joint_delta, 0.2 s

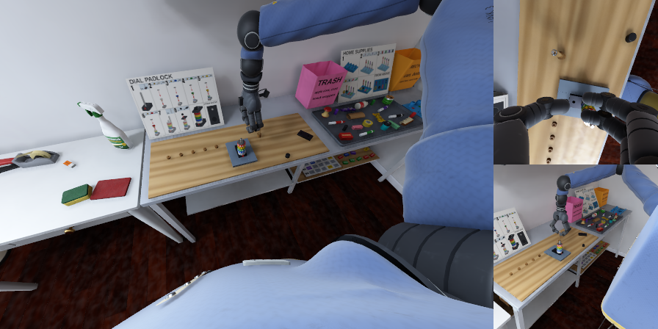R joints 114 35 -115 112 -72 14 -28, 714 -159 142, 0 2 -100, -97 -22 0, 18, tips 0 -21 158, 15 19 159, -15 19 160. Torso joints 630. Base. Camera 130 -21 638, 60 -13 -79, -21 -98 0

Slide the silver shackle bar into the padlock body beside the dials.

R513500476494518504660499t500500500i500500500m500501500
